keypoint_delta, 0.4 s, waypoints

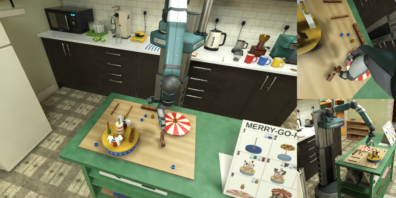R 94 554 524, 9 88 -47, -9 47 88, 21, tips 15 22 124, 15 72 125, 6 44 74. Base. Camera 1543, 3 60 80, 100 -5 0

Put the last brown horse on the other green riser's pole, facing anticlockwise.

R503530484502498497500502505t500500500i500500500m500500500
